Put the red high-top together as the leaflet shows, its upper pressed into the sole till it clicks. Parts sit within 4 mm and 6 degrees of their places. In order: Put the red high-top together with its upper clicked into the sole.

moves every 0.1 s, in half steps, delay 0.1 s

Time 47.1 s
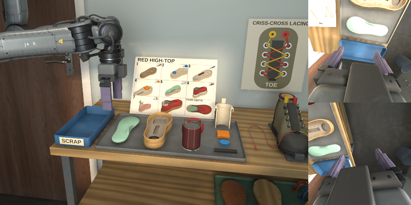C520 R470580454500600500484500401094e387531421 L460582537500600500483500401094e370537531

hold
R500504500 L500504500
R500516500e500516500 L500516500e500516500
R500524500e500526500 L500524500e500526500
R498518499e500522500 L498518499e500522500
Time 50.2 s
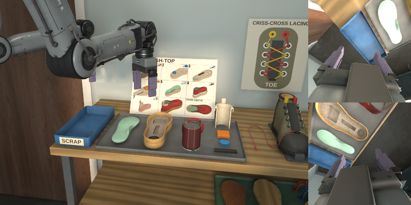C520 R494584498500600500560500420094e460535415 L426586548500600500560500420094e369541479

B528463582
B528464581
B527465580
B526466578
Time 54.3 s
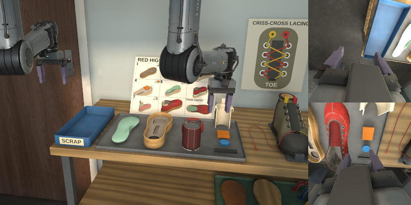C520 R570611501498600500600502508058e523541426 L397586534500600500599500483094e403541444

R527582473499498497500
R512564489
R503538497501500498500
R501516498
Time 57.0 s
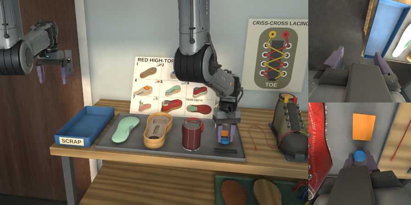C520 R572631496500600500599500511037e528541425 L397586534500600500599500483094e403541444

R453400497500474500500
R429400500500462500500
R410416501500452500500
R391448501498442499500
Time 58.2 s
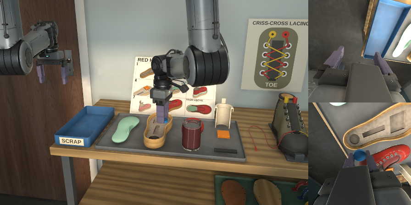C520 R507617496501600500526500597037e536540416 L396586534500600500599500483094e403541444

R467556498499480502500
R484532499
hold
hold
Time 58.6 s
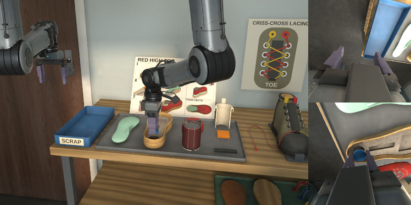C520 R502625496500600500518500598037e538540421 L396586534500600500599500483094e403541444

hold
hold
R501504498500498500500
R501508498
R503516499
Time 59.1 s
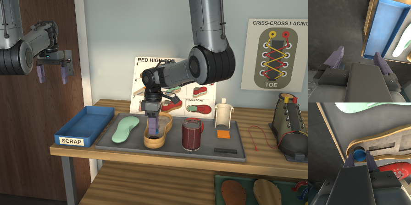C520 R502625496500600500517500599037e539540421 L397586534500600500599500483094e403541444

R503522499
R501524496
R501522498
R501516503
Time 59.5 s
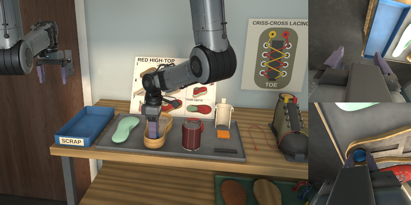C520 R503630495500600500517500599037e540540423 L397586534500600500599500483094e403541444

R499510502
hold
R500502500
hold
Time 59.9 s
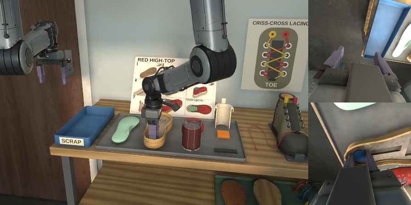C520 R503632496500600500517500599037e540540424 L397586534500600500599500483094e403541444

hold
R500500500500500500505
hold
hold
hold
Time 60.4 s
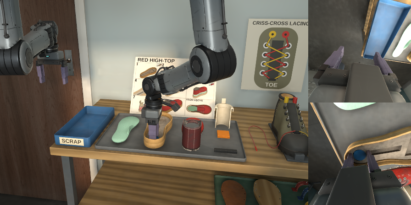C520 R503632496500600500517500599042e540540424 L397586534500600500599500483094e403541444

R500496500500498500494
R501480498
R503460499
R512434495
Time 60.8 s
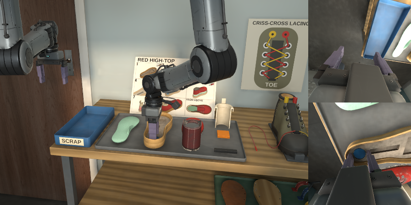C520 R503627496500600500516500599042e540540421 L397586534500600500599500483094e403541444

R527414494
R550420489500500500500
R570438485
R591464479
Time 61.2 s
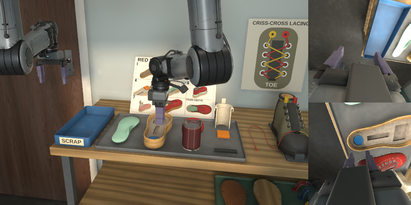C520 R513611493500600501516500599036e533539409 L397586534500600500599500483094e403541444

R602488476
R612500473
R618500473
R618500473e462502507
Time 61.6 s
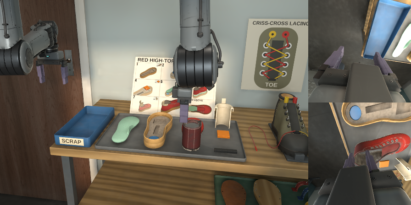C520 R538609487499600500516500599036e524538405 L397586534500600500599500483094e403541444

R615504474e473504519
R605518475
R595534480
R579558483
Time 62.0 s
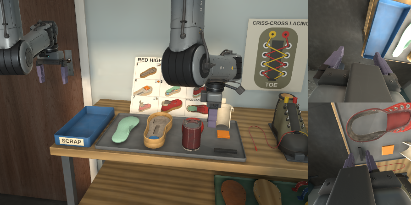C520 R561613482499600500516500599036e525539409 L396586534500600500599500483094e403541444

R561576488
R538568491
R520548496
R506526500
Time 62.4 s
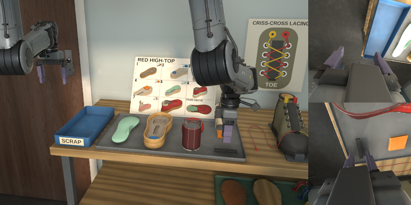C520 R570627480500600500516500599036e539537408 L397586534500600500599500483094e403541444

hold
hold
hold
R499508497
R499518497
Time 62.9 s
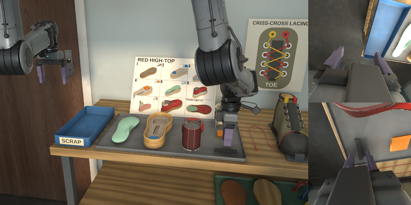C520 R571628480500600500516500599036e540537408 L397586534500600500599500483094e403541444

R499528497
R500532500
R497528501
R498520499e498502506
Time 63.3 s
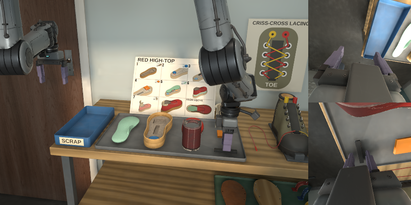C520 R570635479500600500516500599036e543537409 L397586534500600500599500483094e403541444

R500510500
hold
hold
R500500500500500500475
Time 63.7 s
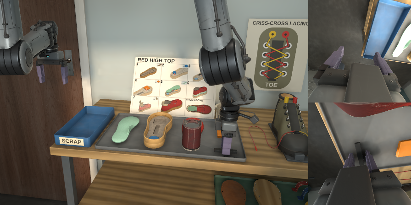C520 R570637480500600500516500599036e542537409 L397586534500600500599500483094e403541444

hold
hold
hold
hold
hold
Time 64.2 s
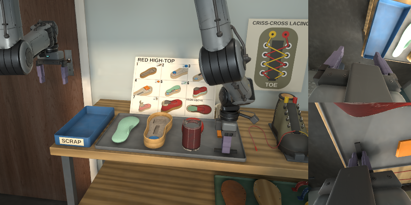C520 R570637480500600500516500599015e542537409 L397586534500600500599500483094e403541444

hold
hold
R500478500
R497454501500502500500
R485426508500510500500
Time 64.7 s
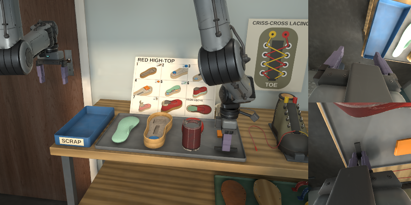C520 R570632480500600500517500599015e541537408 L397586534500600500599500483094e403541444

R472404516500520500500
R454402525500532500500
R437414532497544501500
R420444541497554501500
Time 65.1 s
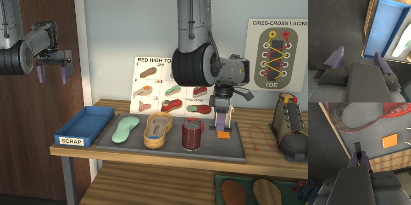C520 R560611485500600501539499592015e521539411 L397586534500600500599500483094e403541444

R408472552500564500500
R398490556500572500500
R393498560500574500500
R390500561499576502500
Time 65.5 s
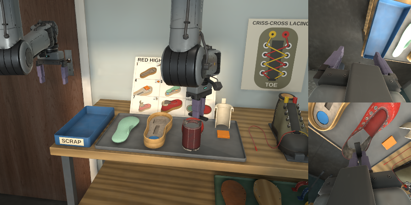C520 R538608497501600500580500560015e522539411 L397586534500600500599500483094e403541444

R393502558501574503500
R397510553502570501500
R406524550500564500500
R423550545500554500500
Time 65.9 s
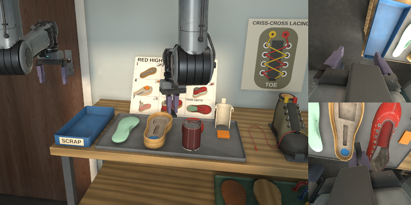C520 R516610509501600500600500510015e526541421 L397586534500600500599500483094e403541444

R436568536502544501500
R455564521502530501500
R473550512502518501500
R487526506501508503500
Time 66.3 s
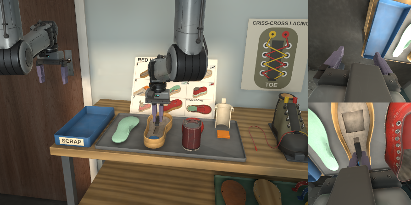C520 R506624515501600500599499485015e523541430 L396586534500600500599500483094e403541444

hold
R500500500500500500500
R500500500
hold
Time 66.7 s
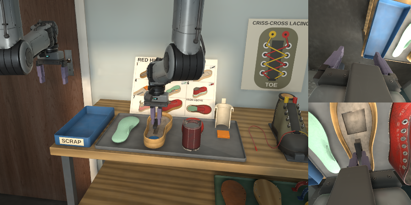C520 R505625515500600500599500484015e522541431 L397586534500600500599500483094e403541444

hold
R502504501
R502510501
R502516501
R500520500
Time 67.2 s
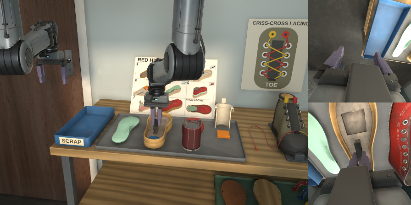C520 R506626515500600500599500484015e522541431 L397586534500600500599500483094e403541444

R500520500
R500520500
R500518500
R500512500
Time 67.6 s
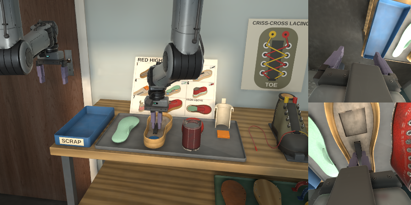C520 R506631515500600500599500484015e522541433 L397586534500600500599500483094e403541444

hold
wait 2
R500500500500500500510
R500500500500500500507
hold
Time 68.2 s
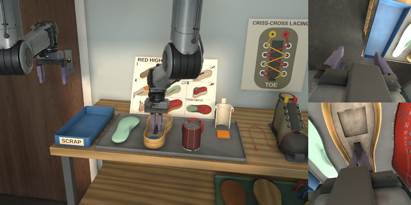C520 R506632515500600500599500484015e521541433 L397586534500600500599500483094e403541444

hold
hold
hold
R502490501500500500540
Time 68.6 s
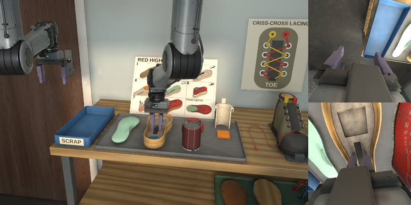C520 R506632515500600500599500484022e521541433 L397586534500600500599500483094e403541444

R502470501500500500540
R509448499500500500540
R521426498500500500540
R542426499500500500540
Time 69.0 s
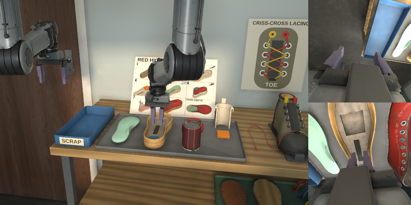C520 R508621515500600501599500484022e523541429 L396586534500600500599500483094e403541444

R563442499500500500540
R582466499500500500540
R599486498498500499540
R610496497498500499528
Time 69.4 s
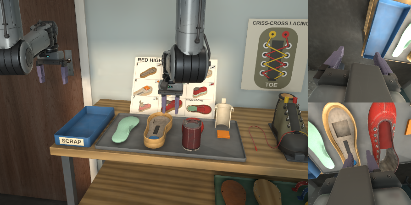C520 R525612515500600500599500484055e524541425 L397586534500600500599500483094e403541444

R618500500
R622502499
R620500498
R614504499
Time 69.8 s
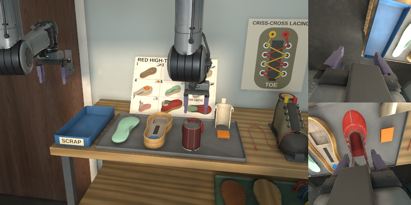C520 R552612514500600500599500484068e525541429 L397586534500600500599500483094e403541444

R605512500
R589532499
R572558498
R551566499
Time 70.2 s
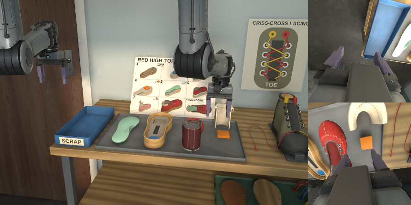C520 R572620514500600500599500484068e532541437 L397586534500600500599500483094e403541444

R529556501
R513536500
R503514499
hold
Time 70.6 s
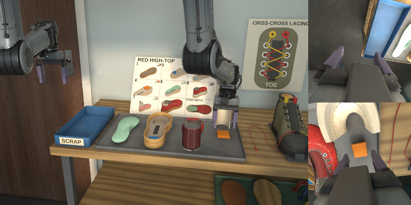C520 R576628514500600500599500484068e536540440 L397586534500600500599500483094e403541444

hold
R500510500
R500518500
R502526501
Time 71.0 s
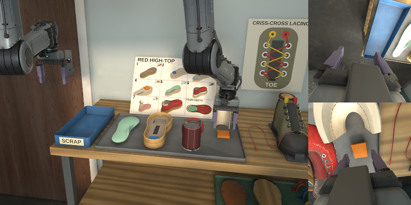C520 R576630514500600500599500484068e536540441 L397586534500600500599500483094e403541444

R500532500
R500530500
R500522500
R500510500
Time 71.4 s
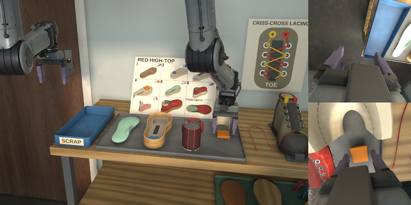C520 R576636514500600500599500484068e538539444 L397586534500600500599500483094e403541444

hold
hold
R500500500500500500477
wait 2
R500500500
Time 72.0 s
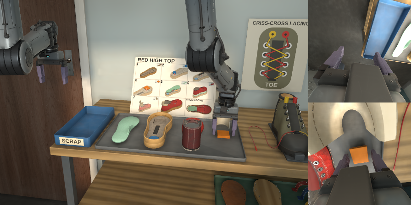C520 R576637514500600500599500484067e539539444 L397586534500600500599500483094e403541444

hold
hold
hold
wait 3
R497478501500498500500
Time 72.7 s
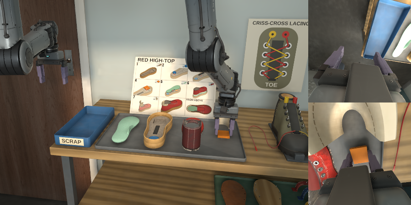C520 R576637514500600500599500484048e538539444 L397586534500600500599500483094e403541444

R491452503500494500500
R474428509500484500500
R453414514500470500500
R432424522500454500500
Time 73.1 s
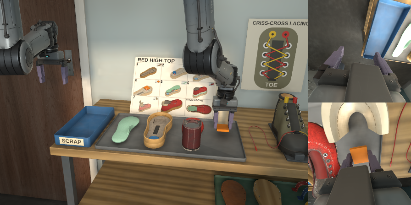C520 R572624515500600501600500493048e534540438 L397586534500600500599500483094e403541444

R411446528497440501500
R395472534497430501500
R385490539500422500500
R378500539500418500500
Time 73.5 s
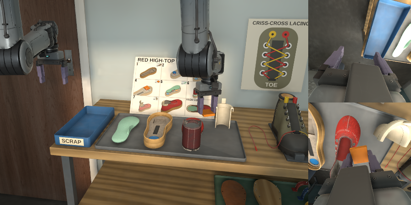C520 R552614522500600500592500540048e532541437 L397586534500600500599500483094e403541444

R378500541499418502500
R382500540501420503500
R389502538501426503500
R404520530500436500500
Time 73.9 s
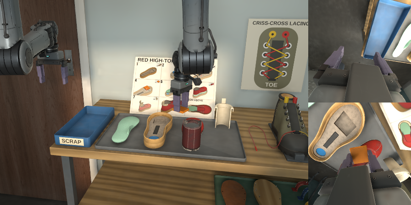C520 R529614530500600500558500582048e532540444 L396586534500600500599500483094e403541444

R422538528500448500500
R446546518499464502500
R467542511501478503500
R486526504
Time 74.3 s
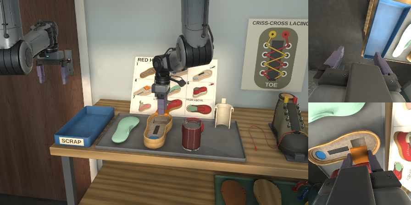C520 R510623536500600500519500598048e532536457 L396586534500600500599500483094e403541444

R497508501500498500500
hold
hold
hold
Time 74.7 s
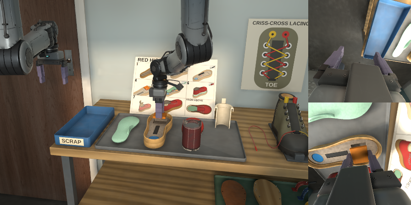C520 R509625536500600500516500599048e532536458 L397586534500600500599500483094e403541444

R500504500
R502510501
R502516501
R502520501
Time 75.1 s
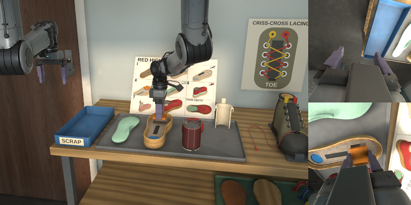C520 R510627536500600500516500599048e532536459 L397586534500600500599500483094e403541444

R500522500
R498520499
R500516500
R502510501
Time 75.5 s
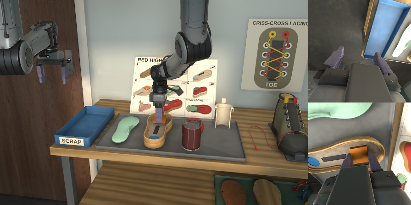C520 R510631536500600500517500599048e532535461 L397586534500600500599500483094e403541444

R500504500
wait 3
R500500500500500500508
hold
hold
